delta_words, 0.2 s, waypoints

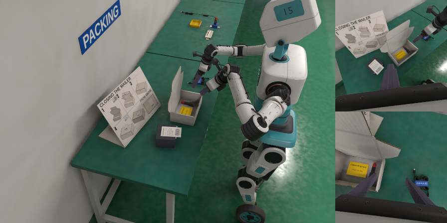R 184 1207 1600, -31 95 8, 25 0 97, 104. L 185 999 1226, -39 82 42, 73 0 69, 0. Base. Camera 1341, 0 68 73, 100 0 0

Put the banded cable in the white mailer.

R right 15 down 11 away 52 ccw 2 tipright 2 open 1 L right 0 tipaway 0 open 1 B500500500
